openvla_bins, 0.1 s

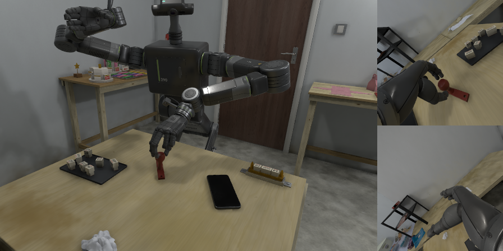R -314 -348 739, 38 46 -80, -92 9 -38, 96, tips 15 -12 123, 21 106 124, 4 106 125, -13 107 122, -28 104 102. L -93 92 785, -20 97 11, 53 2 85, 40, tips 15 -19 124, 23 -73 125, 6 -75 125, -10 -40 66, -22 -40 59. Camera 439, 3 -93 -36

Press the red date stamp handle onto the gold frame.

128 128 128 128 128 128 255 128 128 128 128 128 128 128 128 128 128 128 128 128 128 128 128 128 128 128 128 128 108 128 130 128 128 126 128 128 128 129 128 128 128 128 128 128
